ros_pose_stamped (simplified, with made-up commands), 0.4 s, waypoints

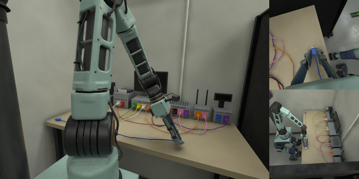R 342 -189 50, 1 -50 -87, -100 -3 0, 21. Base. Camera -218 -215 363, 91 37 -19, 38 -92 2
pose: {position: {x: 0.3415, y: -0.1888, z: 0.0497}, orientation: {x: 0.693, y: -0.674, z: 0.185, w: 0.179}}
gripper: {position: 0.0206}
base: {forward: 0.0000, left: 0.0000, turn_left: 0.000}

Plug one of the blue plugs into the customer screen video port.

pose: {position: {x: 0.4016, y: -0.2309, z: 0.0867}, orientation: {x: 0.785, y: -0.565, z: 0.204, w: 0.150}}
gripper: {position: 0.0000}
base: {forward: 0.0000, left: 0.0001, turn_left: 0.000}
